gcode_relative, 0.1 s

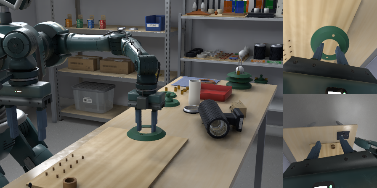R 443 -408 988, 0 0 -100, -99 -17 0, 61. L 558 15 872, 0 0 -100, 100 5 0, 39. Base. Camera 1022 -1062 1311, -39 88 -27, 91 41 -1

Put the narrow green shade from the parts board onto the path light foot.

T2 G91 G1 X0.2 Y1.0 Z23.3 A0.2 B0.1 C0.9 S43.6
